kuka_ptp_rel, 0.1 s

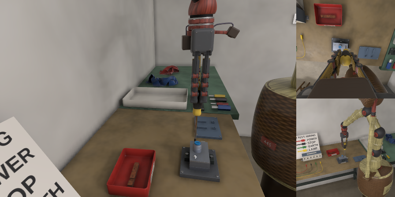R joints 1 -4 37 102 0 46 19, 493 -11 224, -1 -1 -100, -34 -94 1, 31. Torso joints 261. Camera 753 448 412, -22 -91 -36, -97 25 -4

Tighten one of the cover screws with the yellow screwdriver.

PTP_REL {A1 0.06, A2 0.03, A3 -0.04, A4 0.02, A5 0.06, A6 0.02, A7 12.28}
GRIP(0.9)
